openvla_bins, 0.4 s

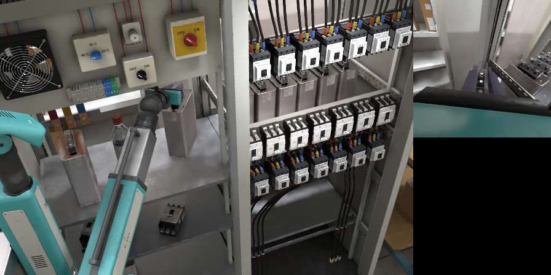R -119 -197 1619, 25 -34 91, 97 9 -23, 28. Camera 1116, -7 -78 -62

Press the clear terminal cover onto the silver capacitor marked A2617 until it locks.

129 130 127 130 130 129 47
